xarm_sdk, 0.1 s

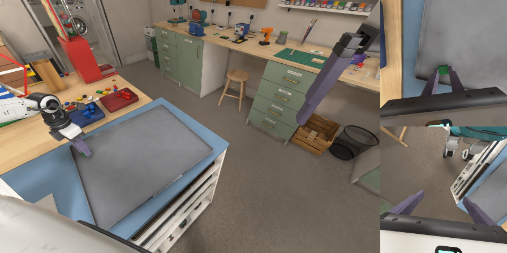R 410 -163 1188, 0 0 -100, 0 100 0, 128. L 356 591 825, 0 0 -100, -14 -99 0, 30. Base. Head 20 45. Camera 146 28 1368, 66 24 -71, 34 -94 0
right.set_servo_cartesian([410.3, -162.7, 1187.9, 180.0, 0.0, 180.0])
right.set_gripper_position(850)
left.set_servo_cartesian([356.4, 591.1, 824.9, 179.9, -0.3, -8.3])
left.set_gripper_position(202)
base.move(0.0, 0.0, 0.0)
head.move(19.9, 45.1)

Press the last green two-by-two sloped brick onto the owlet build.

left.set_servo_cartesian([355.8, 591.4, 834.9, 179.9, -0.2, -8.2])
left.set_gripper_position(0)
head.move(19.8, 45.0)
